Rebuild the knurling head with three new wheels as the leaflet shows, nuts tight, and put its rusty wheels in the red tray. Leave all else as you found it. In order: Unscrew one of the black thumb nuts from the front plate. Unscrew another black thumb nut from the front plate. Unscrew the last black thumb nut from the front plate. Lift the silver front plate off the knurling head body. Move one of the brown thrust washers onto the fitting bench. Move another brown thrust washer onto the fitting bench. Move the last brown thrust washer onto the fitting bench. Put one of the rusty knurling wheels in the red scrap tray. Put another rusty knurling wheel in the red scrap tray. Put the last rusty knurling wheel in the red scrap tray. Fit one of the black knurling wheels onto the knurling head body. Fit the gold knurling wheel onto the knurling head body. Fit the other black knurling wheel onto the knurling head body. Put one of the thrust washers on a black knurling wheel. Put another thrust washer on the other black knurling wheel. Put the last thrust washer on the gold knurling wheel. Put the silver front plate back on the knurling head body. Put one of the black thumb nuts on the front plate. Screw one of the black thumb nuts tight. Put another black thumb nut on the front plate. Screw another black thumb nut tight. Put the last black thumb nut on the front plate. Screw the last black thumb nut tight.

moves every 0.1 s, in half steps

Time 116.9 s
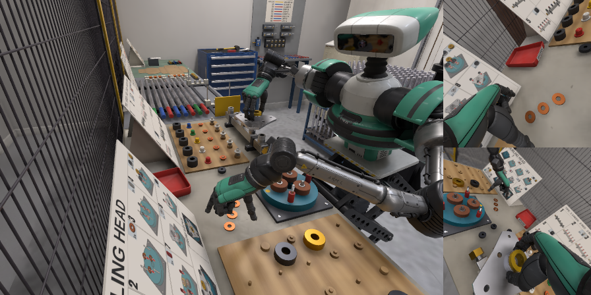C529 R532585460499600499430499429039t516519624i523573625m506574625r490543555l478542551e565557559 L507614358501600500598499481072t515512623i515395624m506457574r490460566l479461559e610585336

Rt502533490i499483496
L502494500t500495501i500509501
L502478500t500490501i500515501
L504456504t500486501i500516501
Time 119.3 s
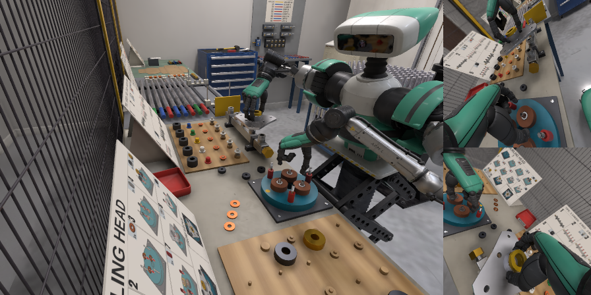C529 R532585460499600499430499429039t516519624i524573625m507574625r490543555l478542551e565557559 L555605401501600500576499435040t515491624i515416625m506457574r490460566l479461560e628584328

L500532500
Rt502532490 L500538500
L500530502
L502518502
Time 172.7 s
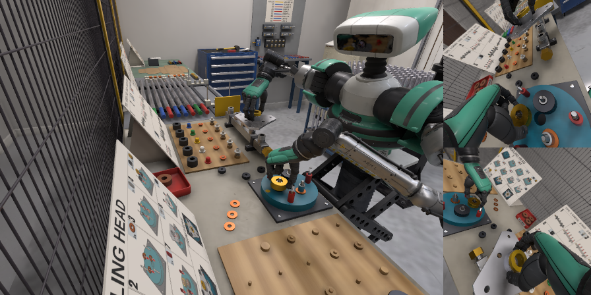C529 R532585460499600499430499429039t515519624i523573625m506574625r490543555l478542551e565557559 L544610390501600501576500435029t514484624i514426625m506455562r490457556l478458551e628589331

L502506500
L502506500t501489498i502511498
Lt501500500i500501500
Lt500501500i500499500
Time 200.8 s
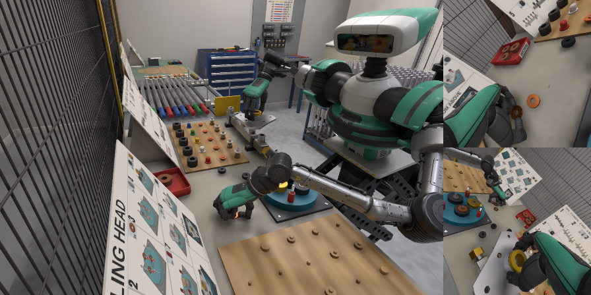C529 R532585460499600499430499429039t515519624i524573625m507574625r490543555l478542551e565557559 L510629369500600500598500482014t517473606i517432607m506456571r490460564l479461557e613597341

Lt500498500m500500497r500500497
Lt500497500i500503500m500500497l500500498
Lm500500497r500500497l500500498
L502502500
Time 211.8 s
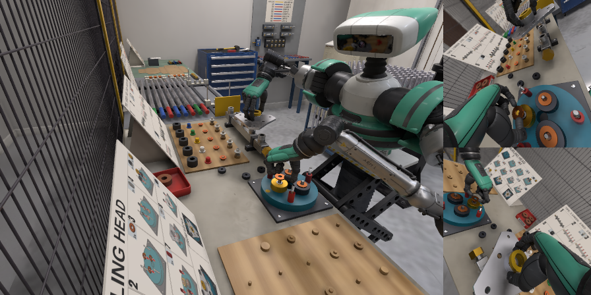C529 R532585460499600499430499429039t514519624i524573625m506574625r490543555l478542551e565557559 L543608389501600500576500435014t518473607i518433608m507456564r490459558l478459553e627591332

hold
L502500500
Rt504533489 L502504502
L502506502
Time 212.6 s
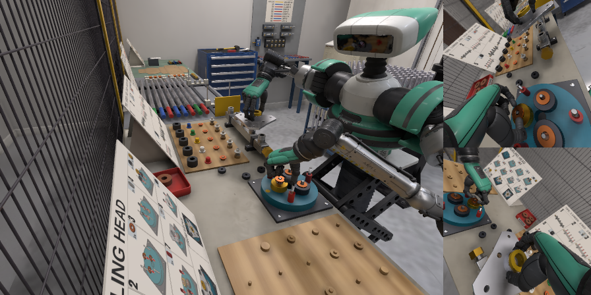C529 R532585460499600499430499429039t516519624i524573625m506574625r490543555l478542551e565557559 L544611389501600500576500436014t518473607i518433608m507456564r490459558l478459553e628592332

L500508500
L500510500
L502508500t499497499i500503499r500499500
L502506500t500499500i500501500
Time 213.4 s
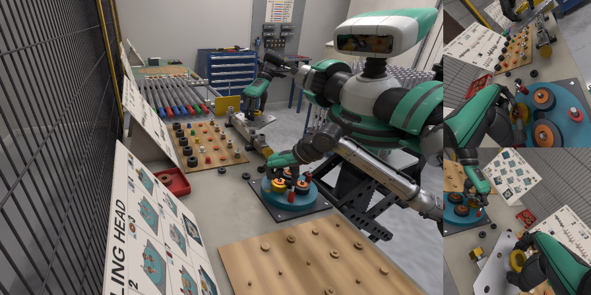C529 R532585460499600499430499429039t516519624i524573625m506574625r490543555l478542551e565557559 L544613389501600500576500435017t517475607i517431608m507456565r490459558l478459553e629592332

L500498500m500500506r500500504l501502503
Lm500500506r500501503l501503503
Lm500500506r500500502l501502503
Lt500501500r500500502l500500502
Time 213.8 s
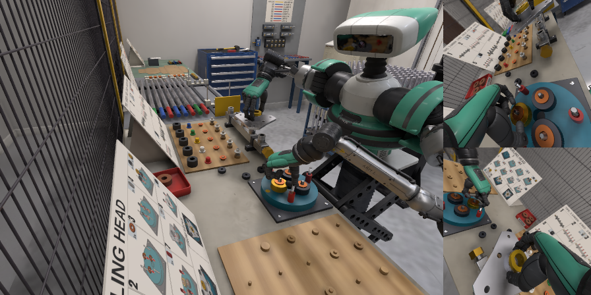C529 R532585460499600499430499429039t516519624i524573625m506574625r490543555l478542551e565557559 L544613389501600500576500436023t517480607i517426608m507457572r490460562l479462557e629592332

Lr500500502l500500502
Lm500500501r500500502
Lr500500502l500500502
Lr500500502
Lr500500502
hold
L502488500l501499500
L502470500
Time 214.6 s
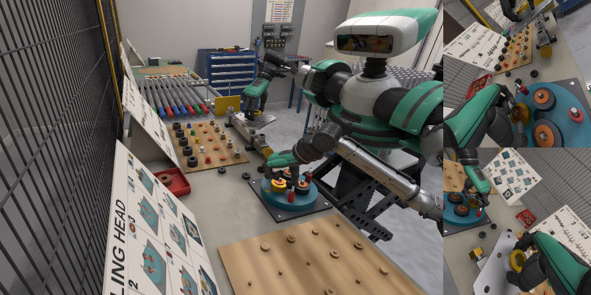C529 R532585460499600499430499429039t516519624i524573625m506574625r490543555l478542551e565557559 L544612389501600500576500436024t517480607i517426608m507457574r490460566l479461559e628592332

L502444498
L506422494
L515410475
L528412451
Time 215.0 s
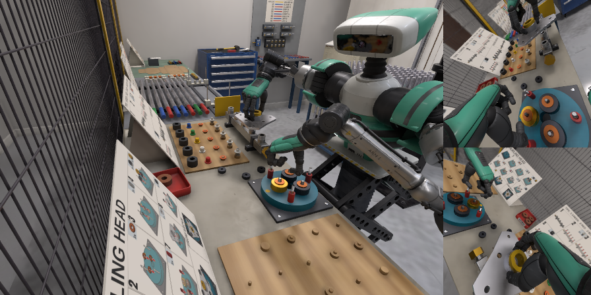C529 R532585460499600499430499429039t515519624i524573625m506574625r490543555l478542551e565557559 L545598387500600500576500435024t517480607i517426608m507457574r490460566l479461559e625588331

L541432426
L550462408
R506496490 L555488397
R511498471 L557498393500502498500
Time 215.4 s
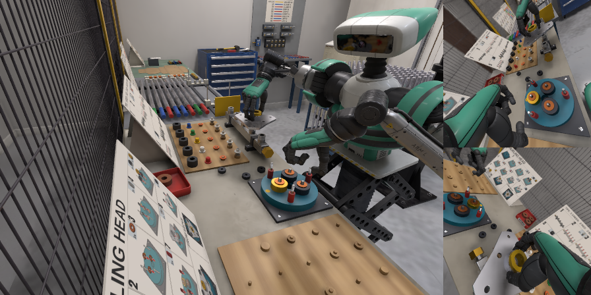C529 R532585459499600499430499429039t515519624i524573625m506574625r490543555l478542551e564557559 L554589370500600501577500436024t517480607i517426608m507457574r490460566l479461559e639581326

R518500447 L557500393
R525502425 L557502393e610416497
R530502409 L555502397500500498500
R533500400 L553500401500500498500e595356522
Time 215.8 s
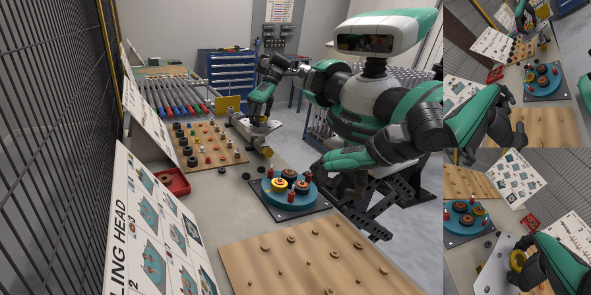C529 R537585446499600499430499429039t515519624i524573625m506574625r490543555l478542551e553554548 L565589348500600501576500435024t517480607i517426608m507457574r490460566l479461559e661564325

R535502396 L550498408e567384529
R537502392e442474383 L546496414e545430526
R537502388e454472374 L539500426
R539500386e466472373 L529500445
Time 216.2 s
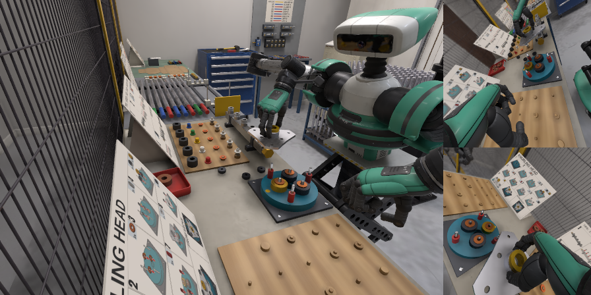C529 R543586424500600500430499429039t515519624i524573625m506574625r490543555l478542551e540549525 L574588331500600500576500435024t517480607i517426608m507457574r490460566l479461559e671547330

R539502388 L520502465
R539504390 L509500486
R533510398
R528520413
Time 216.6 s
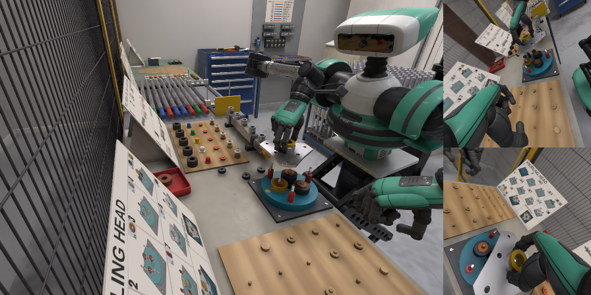C529 R551588402499600500430499429039t515519624i524573625m506574625r490543555l478542551e537546500 L576589326501600500576500435024t517480607i517426608m507457574r490460566l479461559e672546330

R521530437e505504434
R511536469
R502528492
R498514504
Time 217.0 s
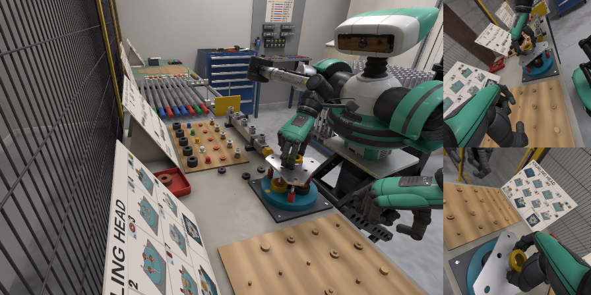C529 R553595393499600500430499429039t515519624i524573625m506574625r490543555l478542551e537548490 L576589326501600500576499435024t517480607i517426608m507457574r490460566l479461559e672546330

hold
R500498502 L502498500
hold
hold
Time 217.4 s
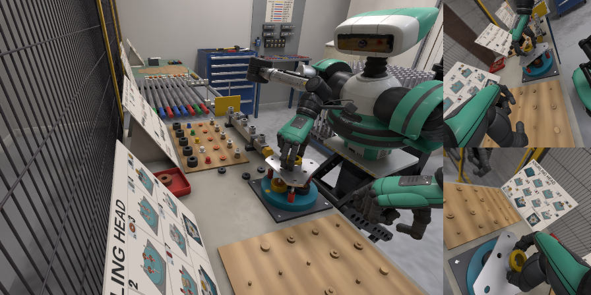C529 R553596393499600499430499429039t515519624i524573625m506574625r490543555l478542551e537549491 L576589326501600500576499435024t517480607i517426608m507457574r490460566l479461559e672546330

R500498498500502500500
R498500496500504500500
R500502496
R500502498
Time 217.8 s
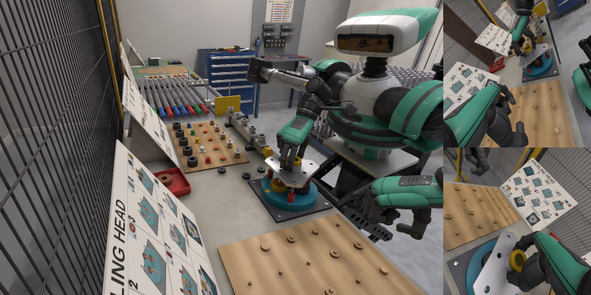C529 R553596393499600499429499430039t515519624i524573625m506574625r490543555l478542551e537549490 L576589326501600500576499435024t517480607i517426608m507457574r490460566l479461559e672546330

R500504500
R500504500
R500506500
R502506500
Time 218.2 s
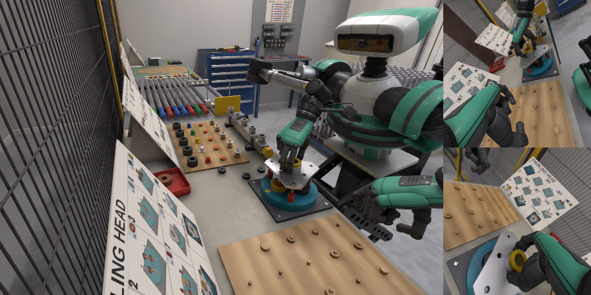C529 R553598393500600499429499430039t515519624i524573625m506574625r490543555l478542551e537550490 L576589326501600500576499435024t517480607i517426608m507457574r490460566l479461559e672546330

R502508502
R502506502
R500506502
R500506500
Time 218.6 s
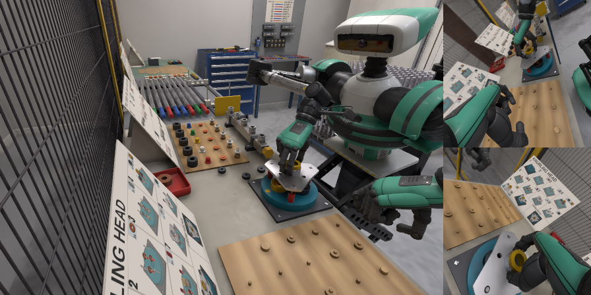C529 R553599393499600499429499430039t515519624i524573625m506574625r490543555l478542551e537551490 L576589326501600500576499435024t517480607i517426608m507457574r490460566l479461559e672546330

R500508500
R500510500
R502510502
R502508502
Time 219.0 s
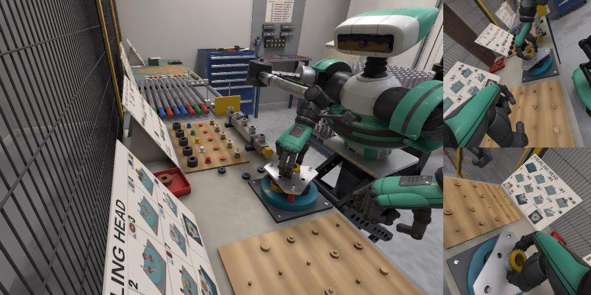C529 R553602393499600499429499430039t515519624i524573625m506574625r490543555l478542551e537552490 L576589326501600500576499435024t517480607i517426608m507457574r490460566l479461559e672546330

R500506500
R500506500t502529492i498485496m500486496
R500504500t501512498i499494499m500494499
Rt500499500i500501500m500501500
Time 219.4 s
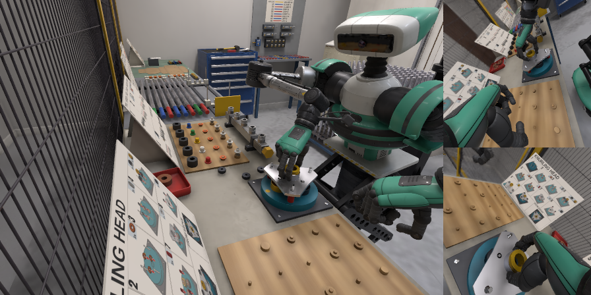C529 R553603393499600499429499430040t515519624i524573625m507574625r490543555l478542551e537553490 L576589326501600500576499435024t517480607i517426608m507457574r490460566l479461559e672546330

Rt500499500i500501500
Rt500499500i500501500m500501500
Rt500499500i500502500m500502500
Rt500496500i500504500m500504500
Rt500490500i500510500m500511500r500499502l500499501
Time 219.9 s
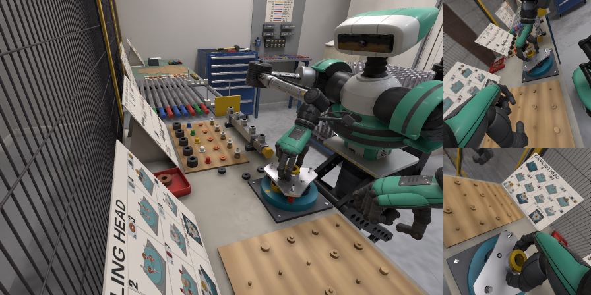C529 R553604393499600499429499430047t515515624i524577625m507577625r490543555l478542551e537553490 L576589326501600500576499435024t517480607i517426608m507457574r490460566l479461559e672546330

Rt500492500m500513500r500498506l501498505
Rm500512499r500498504l500498504
Rt500499500m500504500r500498506l501499506
Rm500499500r500499505
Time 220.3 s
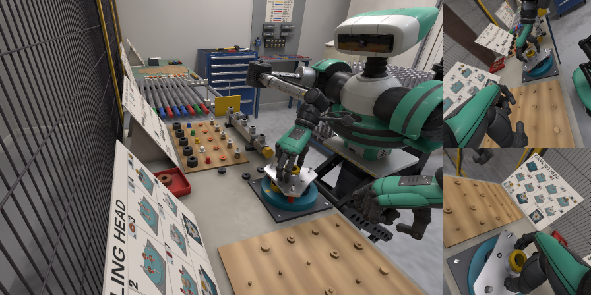C529 R553604393499600499429499430065t515508624i524585625m507591625r490541561l478540556e537553490 L576589326501600500576499435024t517480607i517426608m507457574r490460566l479461559e672546330

Rt500501500m500495500l501500504
Rm500495500r500500502
hold
Rr500500501
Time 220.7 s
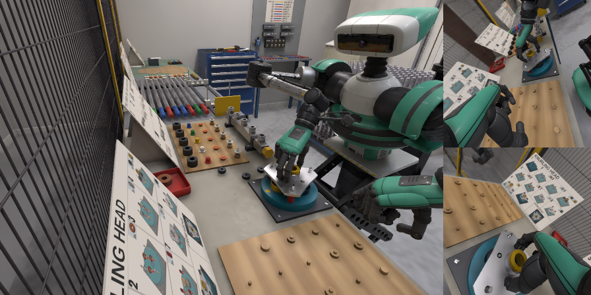C529 R553604393499600499429499430062t515508624i524585625m507585625r490540566l479539560e537553490 L576589326501600500576499435024t517480607i517426608m507457574r490460566l479461559e672546330

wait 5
R502498500
R502484500
R500466500e502480502
R500452500e504472502
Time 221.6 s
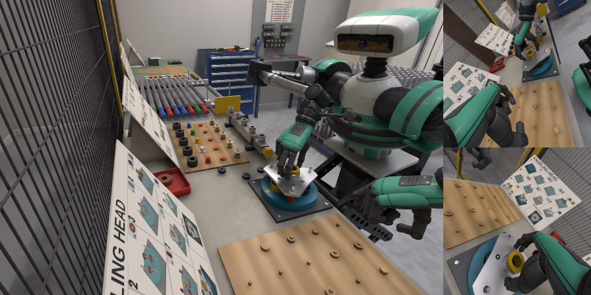C529 R553601393500600499429499430062t515508624i524585625m507585625r490540566l479539560e537551490 L576589326501600500576499435024t517480607i517426608m507457574r490460566l479461559e672546330

R500450502
R500464502
hold
R500498500
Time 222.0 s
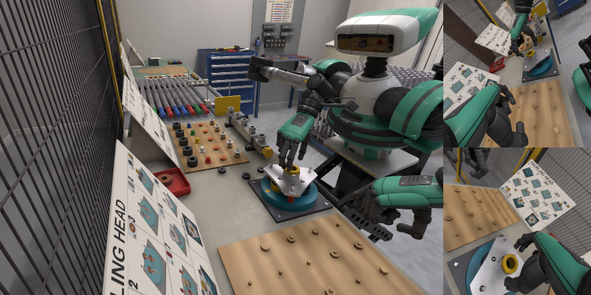C529 R553594393499600499429499430062t515508624i524585625m507585625r490540566l479539560e538548490 L576589326501600500576499435024t517480607i517426608m507457574r490460566l479461559e672546330

hold
hold
R500498500
hold
R500498500
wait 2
R500498500t500499500i499501500
Rt500495501i498506501m499489498
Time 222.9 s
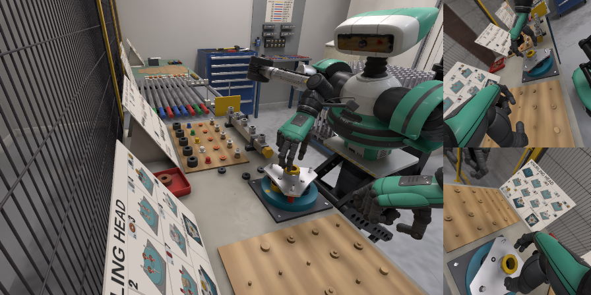C529 R553593393499600499429499430062t515508624i524586625m507585625r490540566l479539560e538548490 L576589326501600500576499435024t517480607i517426608m507457574r490460566l479461559e672546330

Rt500488501i495513501m498467479
Rt500483499i493517499m499462461
Rt500486498i494512497m501475457
Ri496506498m501491473
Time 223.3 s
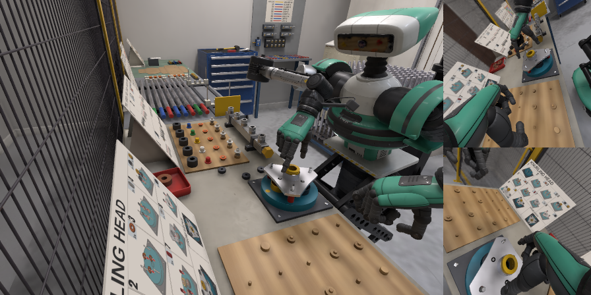C529 R553593393499600499429499430068t515491624i517603625m505545587r490540566l479539560e538548490 L576589326501600500576499435024t517480607i517426608m507457574r490460566l479461559e672546330

Rm501499490
Rm501500496
Rt500499500
R496500510t500504501i500494501
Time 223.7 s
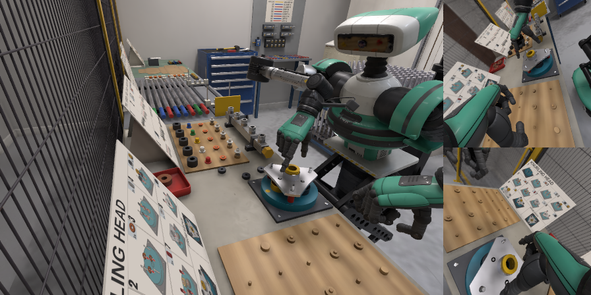C529 R553593393499600499429499430071t515488623i515604624m507544575r490540566l479539560e538548490 L576589326501600500576499435024t517480607i517426608m507457574r490460566l479461559e672546330

R487500527t500510501i500488501
R472500549t500513501i500488500
R461500572t500512501i500493499
R452504588t500506499i500492500e499508602
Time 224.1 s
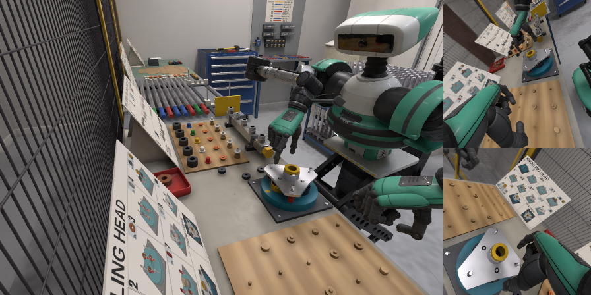C529 R547594404499600499429499430049t515503625i515590625m507544575r490540566l479540560e536549500 L576589326501600500576499435024t517480607i517426608m507457574r490460566l479461559e672546330

R449508599t500505499i500488500e507512614
R450528594t500508499i500488500e513524610
R458556580t500510500i500496500e516536593
R471582557t500510500i500497500e513544567
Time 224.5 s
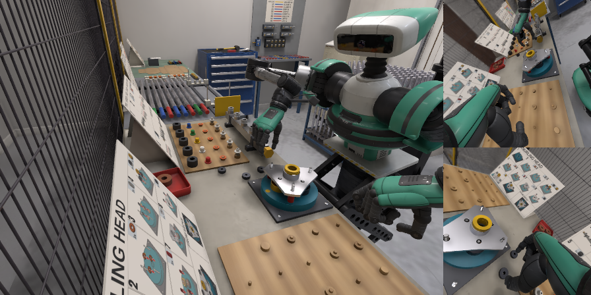C529 R539599420499600499429498430035t515510624i515578626m507544575r490540566l479540560e539554522 L576589326501600500576499435024t517480607i517426608m507457574r490460566l479461559e672546330

R484586533t501507500i501489499m500500499r500500499l500500499e508540538
R493576512t500499500i500498500m499500500r499500500l500499500e503532512
R498556502t500501500r500500501
R500534500r500500501
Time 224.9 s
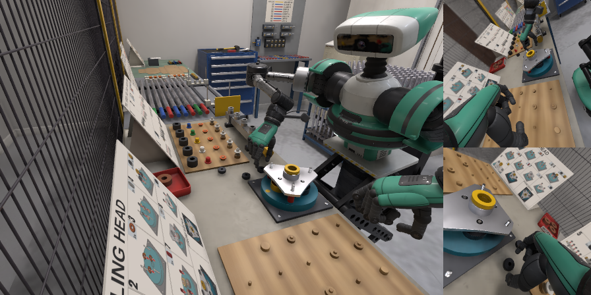C529 R536615424499600499429499430029t515515625i515575626m506544574r490540566l479539560e540561526 L576589326501600500576499435024t517480607i517426608m507457574r490460566l479461559e672546330

R502516502
hold
Rt500501500
hold
R500500500
R498510500
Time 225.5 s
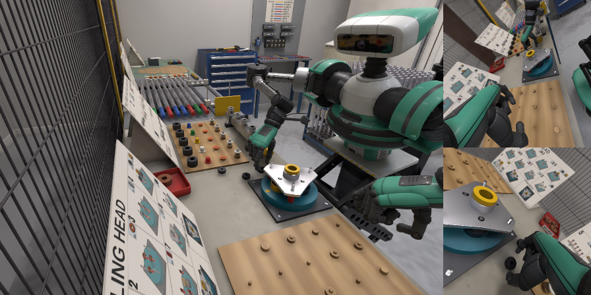C529 R537617424499600499429499430028t515517625i515576626m506544574r490540566l479539560e540562526 L576589326501600500576499435024t517480607i517426608m507457574r490460566l479461559e672546330

R498522500
R498526500
R500520500
R502512500
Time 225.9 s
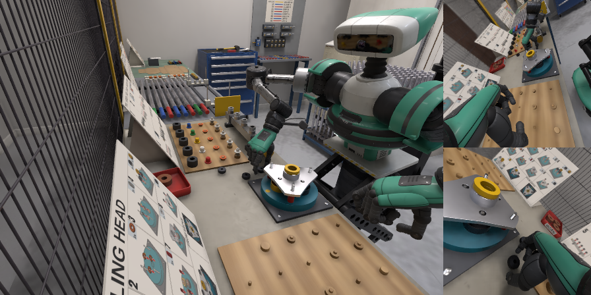C529 R536621424499600499429499430028t515517625i515576626m506544574r490540566l479539560e540564526 L576589326501600500576499435024t517480607i517426608m507457574r490460566l479461559e672546330

hold
hold
Rt500503500i500497500
Rt500509500i500491500
Rt500512500i500488500
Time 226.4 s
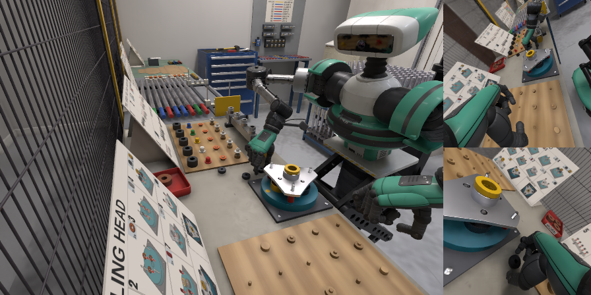C529 R536622424499600499429499430023t515521625i515573626m506544574r490540566l479539560e540564526 L576589326501600500576499435024t517480607i517426608m507457574r490460566l479461559e672546330

Rt500503500i500496500
Rt500506498i500493498m500500499r500500499l500501499
Rt500512496i501488496m501500497r500500497l501500497
Rt501518495i502483495l501500497
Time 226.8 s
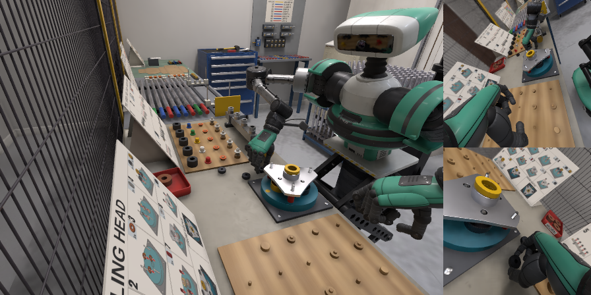C529 R536622424499600499429499430013t515527624i515566625m506544573r490540565l479539559e540564526 L576589326501600500576499435024t517480607i517426608m507457574r490460566l479461559e672546330

Rt501516496m500500497r500500497l501500497
Rm500500497r500500497l501500497
Rm500500497r500500497
Rm500500497r500500497l500500498
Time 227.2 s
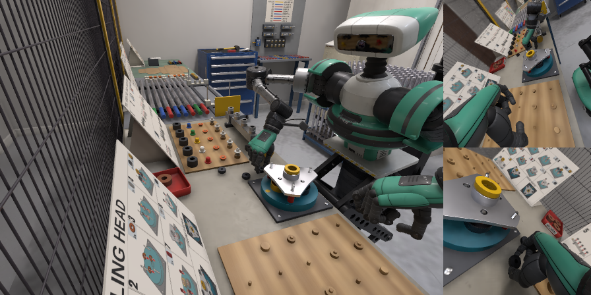C529 R536622424499600499429499430012t515527624i515565625m507544569r490540561l479539555e540564526 L576589326501600500576499435024t517480607i517426608m507457574r490460566l479461559e672546330

hold
R500490500m500500497r500501497l500501498
R500474500
R500450500m500500497l500501498
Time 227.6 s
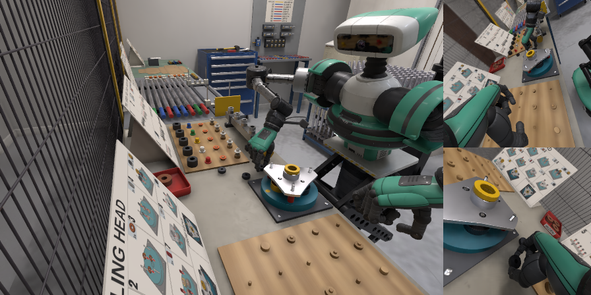C529 R536618424499600499429499430012t515528624i515565625m507544565r490541558l479540552e540563526 L576589326501600500576499435024t517480607i517426608m507457574r490460566l479461559e672546330

R500428496
R503410486m500501498r499501499l500501499e497454484
R509398472502502500500e492446466
R516406447e487448439
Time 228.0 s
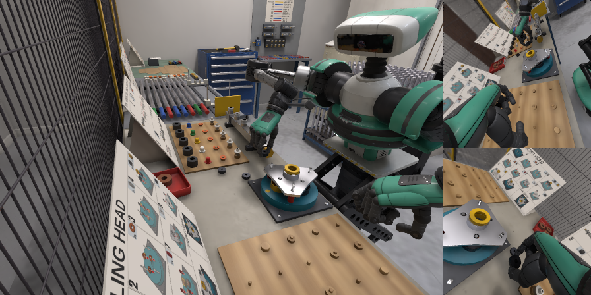C529 R537600420499600499428499430013t515528624i515565625m507545563r490541557l478541551e539555524 L576589326501600500576499435024t517480607i517426608m507457574r490460566l479461559e672546330

R524430421500502498500r500501499l500501499e484462411
R529460399500502498500e487472384
R533482388500502500500e494480374
R533494384500502502500e502488376
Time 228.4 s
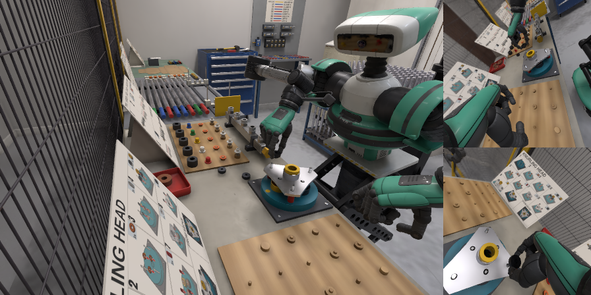C529 R543593400500600500427500431013t515528624i515565625m507545563r490542556l478542550e537549503 L576589326501600500576499435024t517480607i517426608m507457574r490460566l479461559e672546330

R535502386e512494377
R531504394498502500500e519496391
R528508407
R519516431
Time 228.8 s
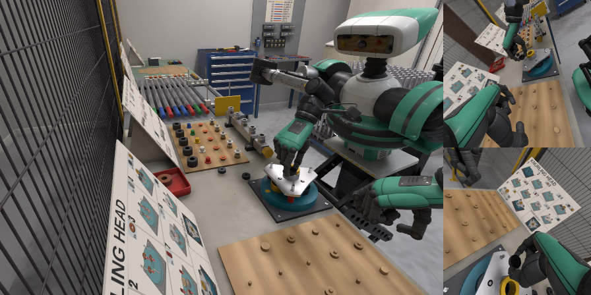C529 R549594380500600500427500432013t515528624i515565625m507545563r490542556l478542550e540548480 L576589326501600500576499435024t517480607i517426608m507457574r490460566l479461559e672546330

R510524461498502502500
R503524486
hold
R500502500
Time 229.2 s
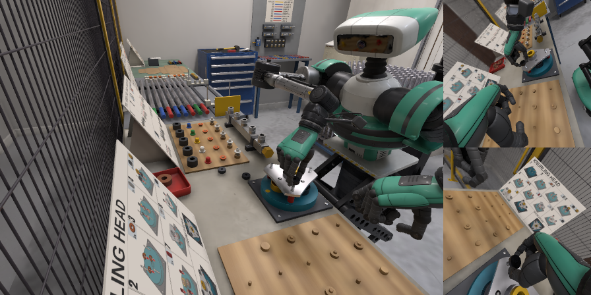C529 R550598376500600500426500433013t515528624i515565625m507545563r490542556l478542550e541550475 L576589326501600500576499435024t517480607i517426608m507457574r490460566l479461559e672546330

R500500500
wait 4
R500502498
R500504498
R500508498
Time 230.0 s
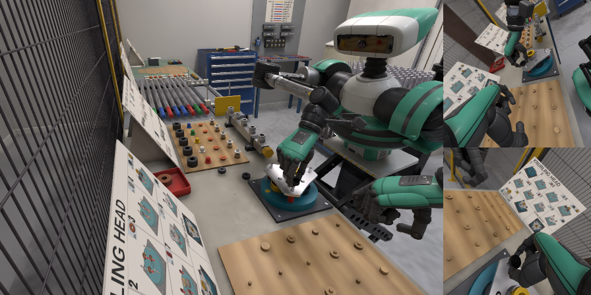C529 R550598376500600500426499433013t515528624i515565625m507545563r490542556l478542550e541550475 L576589326501600500576499435024t517480607i517426608m507457574r490460566l479461559e672546330

R500508500
R502510500
R502510502
R500510500
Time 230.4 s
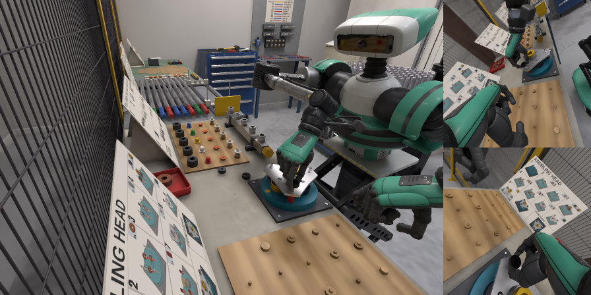C529 R550600376499600500426499433013t515528624i515565625m507545563r490542556l478542550e541551474 L576589326501600500576499435024t517480607i517426608m507457574r490460566l479461559e672546330

R500508500
R500508500
R500506500
R500504500
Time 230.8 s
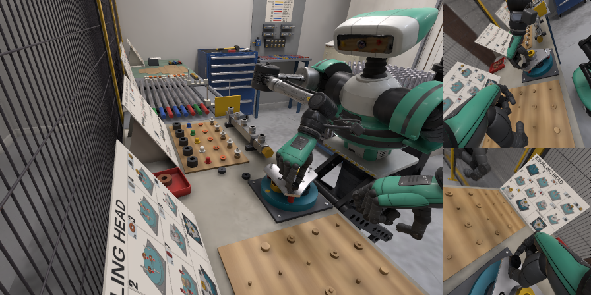C529 R550602376500600500426499433013t515527624i515565625m507545563r490542556l478542550e541552474 L576589326501600500576499435024t517480607i517426608m507457574r490460566l479461559e672546330

R500500500
hold
hold
R500500500500532500500e513488475
R500500500500566500500
